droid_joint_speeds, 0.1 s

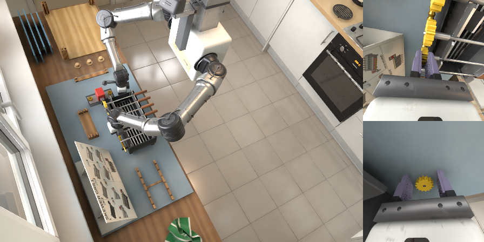R joints 72 29 -120 106 -120 59 -75, 389 -123 851, 0 0 -100, -26 -96 0, 56. L joints 94 33 -124 94 92 -58 -30, 534 190 988, -1 0 -100, -100 0 1, 12. Torso joints 466. Base. Camera 757 857 2454, -34 -35 -87, -87 46 16

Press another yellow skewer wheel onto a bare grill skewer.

[0.00, 0.00, 0.00, 0.00, 0.00, 0.00, 0.00, 0.83, 0.00, 0.00, 0.00, 0.00, 0.00, 0.00, 0.00, 0.70, 0.000, 0.000, 0.000, 0.00]
